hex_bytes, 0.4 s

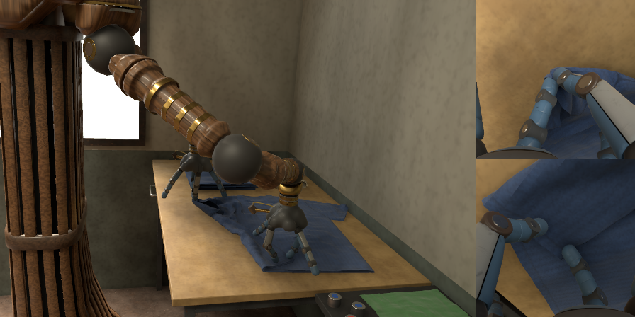R 187 660 1291, 0 100 0, 83 0 56, 35, tips 0 -28 179, 146 0 157, 0 27 179, -146 0 157. L -134 626 1703, 0 100 0, -22 0 97, 0, tips 0 10 182, 121 0 175, 0 -8 183, -121 0 175. Base. Camera 1484, 2 26 97, 100 -7 0

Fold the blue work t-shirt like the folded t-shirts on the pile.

7F1802805800800800D7E80082C8008008008008017DB800800800800800800800800800800FF6800800800800800800800800800800800800800800800
